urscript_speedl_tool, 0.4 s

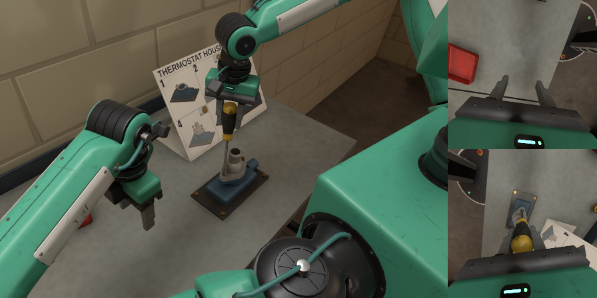R 41 469 614, 0 100 1, -97 -1 25, 34. L -135 517 377, 0 100 1, 76 1 -65, 60. Base. Camera 738, 4 67 74, 100 -6 0

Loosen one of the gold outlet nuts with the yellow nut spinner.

speedl(in_tool([0.005, -0.001, 0.002, 0.00, 0.00, -1.96]), a=5) # right
rq_move(200) # right
speedl(in_tool([0.000, 0.000, 0.000, 0.00, 0.00, 0.00]), a=5) # left
rq_move(116) # left
set_base([0.000, 0.000, 0.000])
